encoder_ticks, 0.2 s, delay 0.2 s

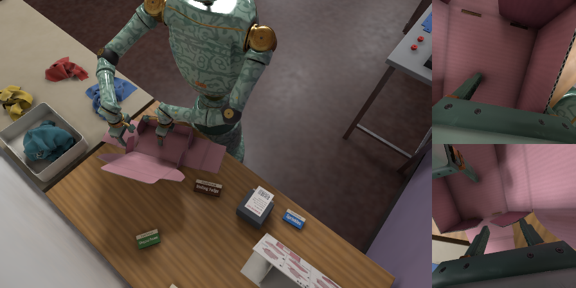R joints 61 33 -64 81 101 -108 -23, 515 -194 101, -2 10 -99, 99 15 -1, 65. L joints 58 2 -87 78 80 -88 22, 391 -84 16, 3 -17 -99, -99 -15 0, 93. Torso joints 377. Base. Camera 1014 504 1334, -45 -22 -86, -44 90 0
2744,2419,1325,2974,3196,822,1792,65,2707,2068,1054,2936,2955,1043,2294,93,377,0,0,2048

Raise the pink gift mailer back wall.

2721,2478,1305,3078,3242,797,1855,64,2699,2063,1059,2906,2960,1061,2258,94,376,0,0,2048
